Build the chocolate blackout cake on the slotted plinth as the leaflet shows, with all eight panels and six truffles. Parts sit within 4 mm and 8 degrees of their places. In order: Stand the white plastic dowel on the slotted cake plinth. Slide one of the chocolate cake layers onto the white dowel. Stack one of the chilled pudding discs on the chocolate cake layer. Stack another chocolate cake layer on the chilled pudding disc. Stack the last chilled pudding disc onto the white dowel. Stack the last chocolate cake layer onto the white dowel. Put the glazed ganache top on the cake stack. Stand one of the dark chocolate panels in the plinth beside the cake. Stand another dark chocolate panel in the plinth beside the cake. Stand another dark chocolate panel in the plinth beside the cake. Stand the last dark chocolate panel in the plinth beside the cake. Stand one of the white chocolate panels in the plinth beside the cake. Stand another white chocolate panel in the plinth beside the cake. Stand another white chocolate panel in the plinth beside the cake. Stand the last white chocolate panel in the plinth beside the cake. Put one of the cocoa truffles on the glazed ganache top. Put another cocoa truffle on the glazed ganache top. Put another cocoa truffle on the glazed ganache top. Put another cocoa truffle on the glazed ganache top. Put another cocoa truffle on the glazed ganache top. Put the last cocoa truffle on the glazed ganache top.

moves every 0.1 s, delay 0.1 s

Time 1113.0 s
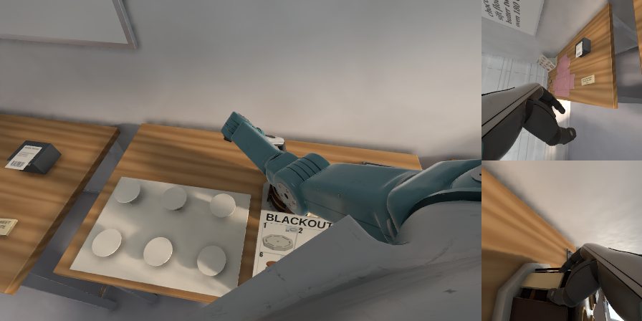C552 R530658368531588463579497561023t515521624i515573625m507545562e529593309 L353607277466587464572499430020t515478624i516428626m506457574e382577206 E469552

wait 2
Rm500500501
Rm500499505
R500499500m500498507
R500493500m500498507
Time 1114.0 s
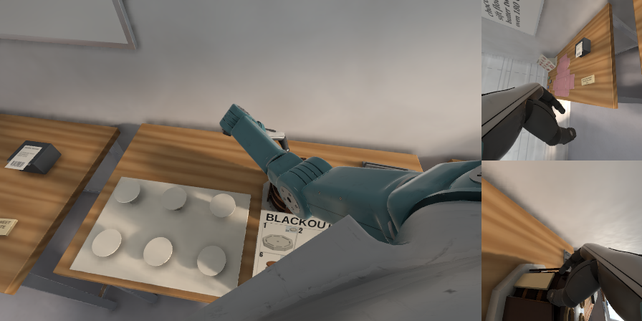C552 R529647370531588464579497561024t515520624i515574625m507543573e530594309 L353607277466587464572499430020t515478624i516428626m506457574e382577206 E469552

R495452507
R498452503e491497500
R500456501e480497494
R500471498e480497494
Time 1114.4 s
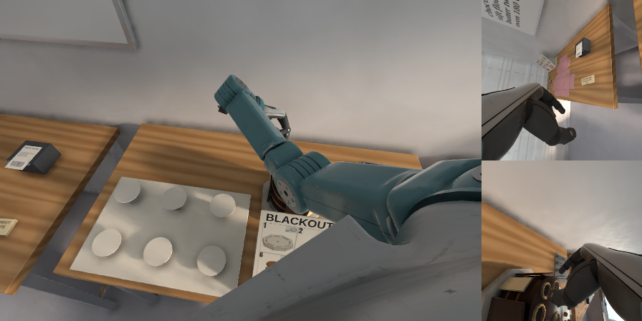C552 R528626371531588464579497561024t515520624i515574625m507543574e527593309 L353607277466587464572499430020t515478624i516428626m506457574e382577206 E469552

Re489498497
R500505500
R500517500
R500518500
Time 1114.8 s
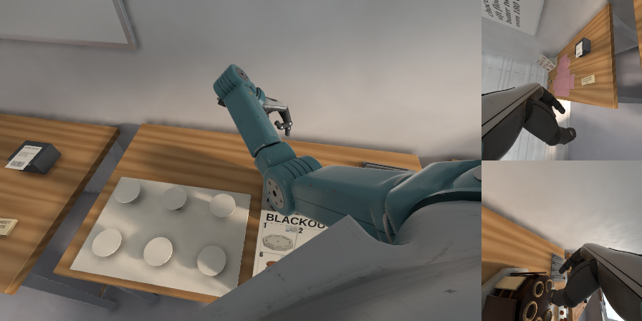C552 R528628371531588463579497561024t515520624i515574625m507543574e524593308 L353607277466587464572499430020t515478624i516428626m506457574e382577206 E469552

R500510500
hold
hold
hold
B499499497
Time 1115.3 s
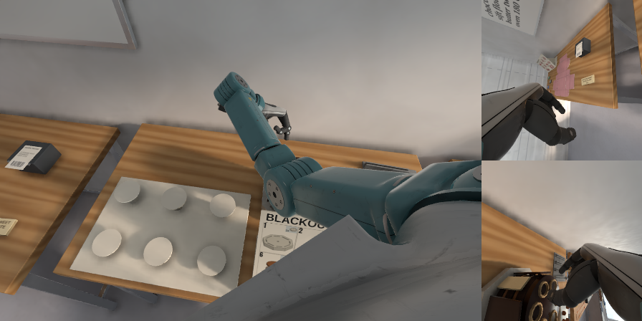C552 R528630371531588463579497561024t515520624i515574625m507543574e524593308 L353607277466587464572499430020t515478624i516428626m506457574e382577206 E469552

B498496488
B497491475
B495486462
B492482451
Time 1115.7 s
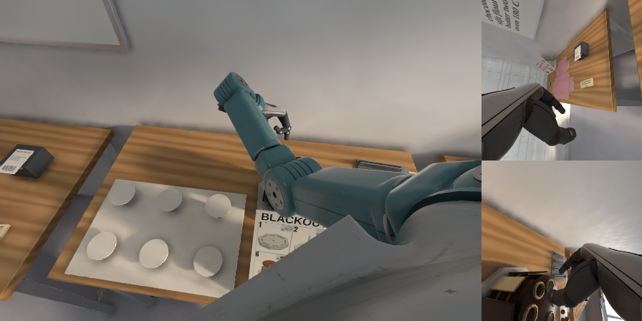C552 R528630371532588464579497561024t515520624i515574625m507543574e527593308 L353608277466587464572499430020t515478624i516428626m506457574e383577208 E469552

B490479442
R501500499 B489477434
B489475429
B488474426
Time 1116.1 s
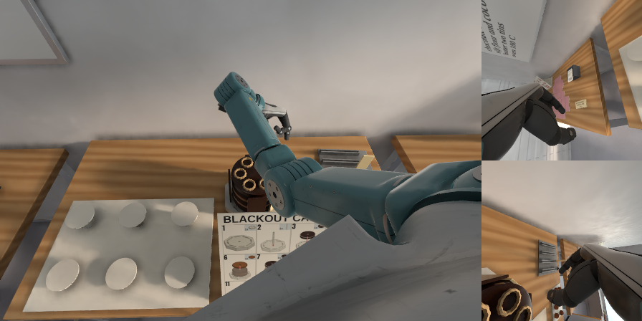C552 R528630371531588464579497561024t515520624i515574625m507543574e524593308 L353608277466587464572499430020t515478624i516428626m506457574e382577206 E469552

B488474425
B488474426
B488476431
B489478437
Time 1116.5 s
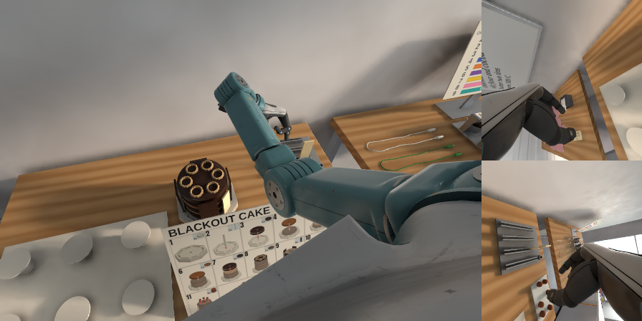C552 R528630371531588463579497561024t515520624i515574625m507543574e528593307 L353607277466587464572499430020t515478624i516428626m506457574e383577209 E469552

B491481445
B494484456
B496489468
B497493480
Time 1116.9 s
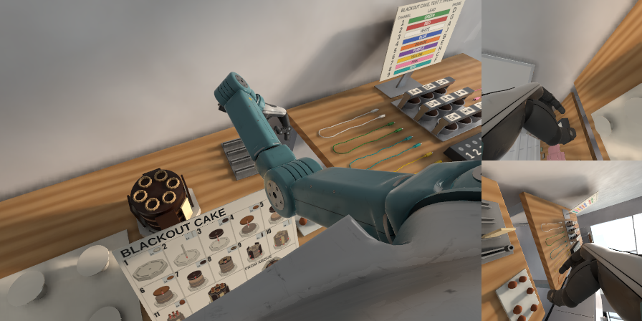C552 R528630371531588463579497561024t515520624i515574625m507543574e525593307 L353607277465586464572499430020t515478624i516428626m506457574e382577207 E469552

B499497491
B501497492
B502493482
B503487467
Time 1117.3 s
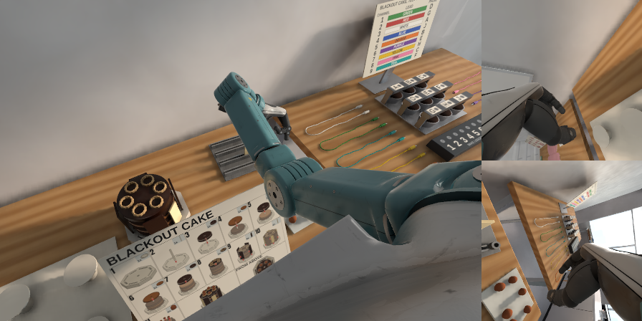C552 R528630371532588464579497561024t515520624i515574625m507543574e525593308 L353608277466587464572499430020t515478624i516428626m506457574e383577206 E469552

B504482454
B505478444
B505475436
B505473430
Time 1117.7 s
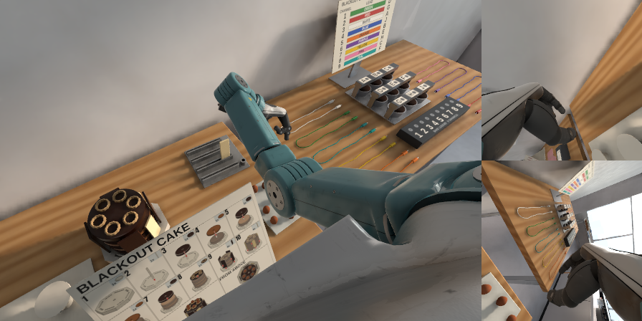C552 R528630371531588464579497561024t515520624i515574625m507543574e527593308 L353607277466587464572499430020t515478624i516428626m506457574e383577210 E469552

B506472427
B506471425
B506472426
B505473430
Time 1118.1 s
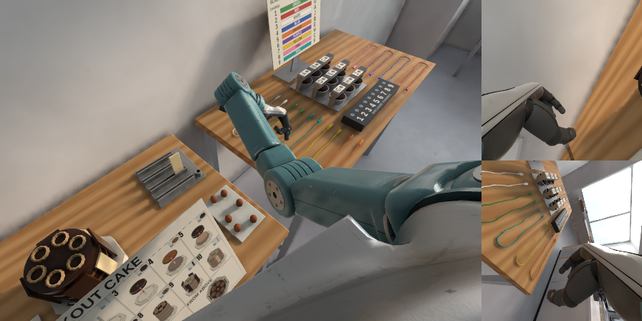C552 R528630371531588463579497561024t515520624i515574625m507543574e528593308 L353608277466587464572499430020t515478624i516428626m506457574e383577210 E469552

B505475436
B505478443
B504482453
B503487464
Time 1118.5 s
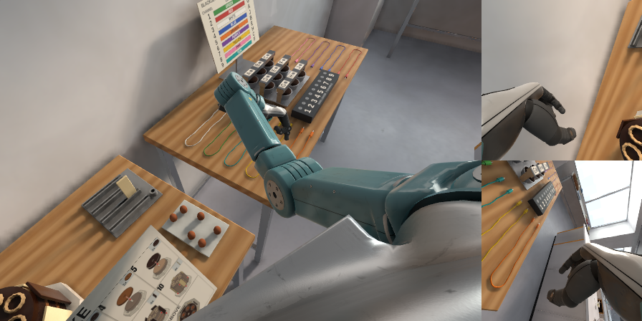C552 R528630371531588463579497561024t515520624i515574625m507543574e524593307 L353607277466586463572499430020t515478624i516428626m506457574e382577205 E469552

B502492477
B501497490
hold
hold
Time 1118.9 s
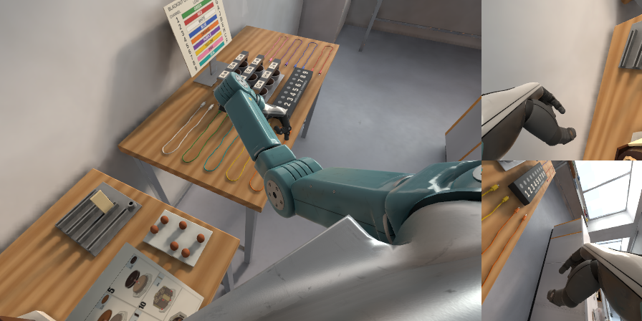C552 R528630371531588463579497561024t515520624i515574625m507543574e524593307 L353607277465587464572499430020t515478624i516428626m506457574e382577206 E469552

hold
hold
hold
hold
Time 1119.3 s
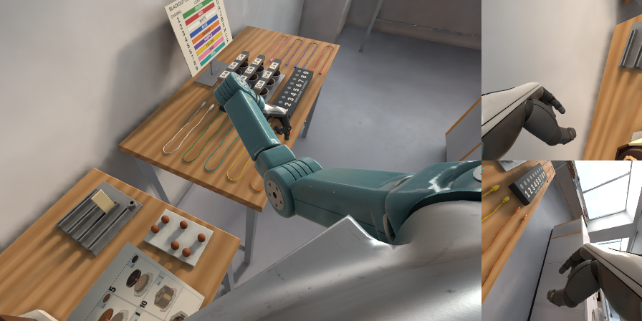C552 R528630371531588463579497561024t515520624i515574625m507543574e524593308 L353607277466587464572499430020t515478624i516428626m506457574e382577206 E469552

hold
E506500
E526500
E557500
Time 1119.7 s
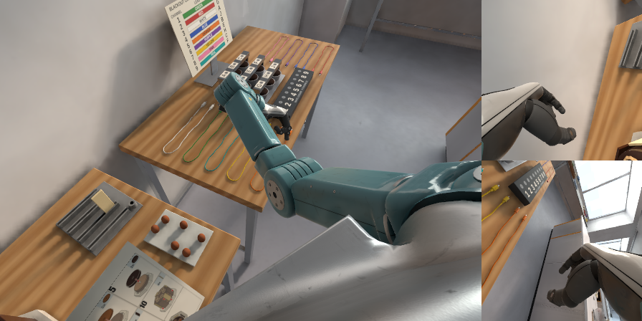C552 R530630371531588463580497560024t515520624i515574625m507543574e525593307 L354607279465587464571499429020t515478624i516428626m506457574e382577207 E470552

E591500
E619500
E637500
E641500
